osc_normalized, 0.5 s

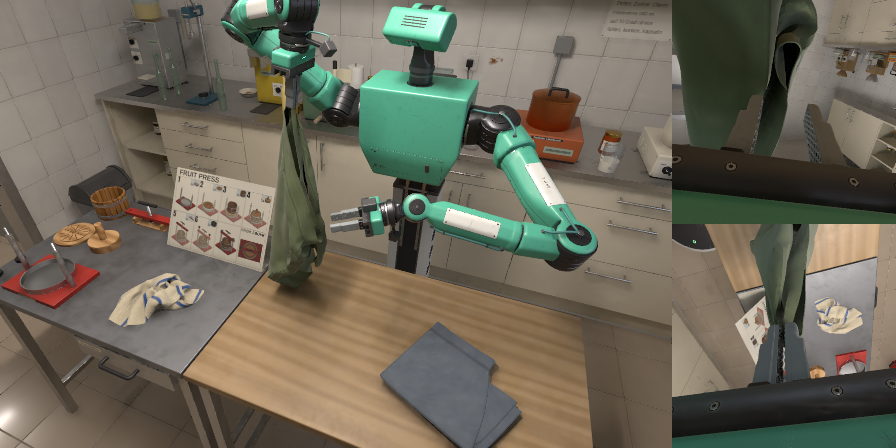R 491 -195 662, -1 -13 -99, 100 -3 0, 3. L 520 -72 372, 39 -89 -21, 91 40 -1, 39. Camera 1311 291 985, -74 -34 -58, -41 91 0

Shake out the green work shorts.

[0.002, 0.000, -0.001, 0.000, 0.000, 0.000, 0.91, 0.163, -0.114, 0.025, -0.007, 0.003, -0.166, 0.29]
